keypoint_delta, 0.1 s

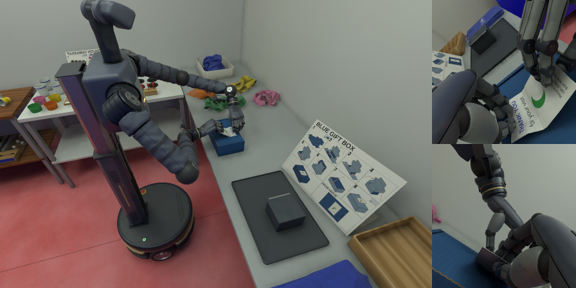R 8 750 983, 68 60 41, 54 -80 27, 2, tips 15 38 124, 21 55 125, 4 53 125, -12 48 120, -27 53 109. L 92 771 1002, 5 98 -20, -21 20 96, 6, tips 16 -37 124, 21 -58 126, 4 -59 126, -12 -59 121, -28 -61 109. Base. Camera 867, -1 66 75, 100 2 0

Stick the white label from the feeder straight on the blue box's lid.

R501500500487518493512482506t501485500i500513500m500512499r500517501l499514500 L500507500498501503500499495t497503501m500500500r500500500l500500500 B500500500
